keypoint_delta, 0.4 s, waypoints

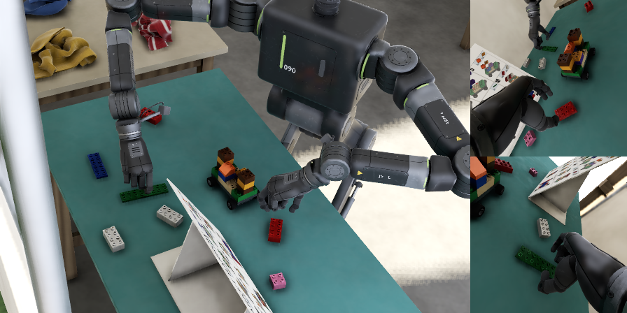R -140 1304 1238, 0 100 0, 37 0 -93, 28, tips 16 17 107, 16 77 107, 6 43 75, -10 41 66, -21 39 59. L 215 1238 1125, 0 100 0, 99 0 -13, 45, tips 15 -17 124, 24 -77 126, 6 -76 126, -10 -40 66, -22 -40 59. Base. Camera 1341, 6 69 72, 100 -8 0

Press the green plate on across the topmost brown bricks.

R501516500502501496499501505t500500500i500500500m500500500r500500500l500500500 L500500500496500501505500500t500500500i500500500m500499500r500500499l500500499 B500500500
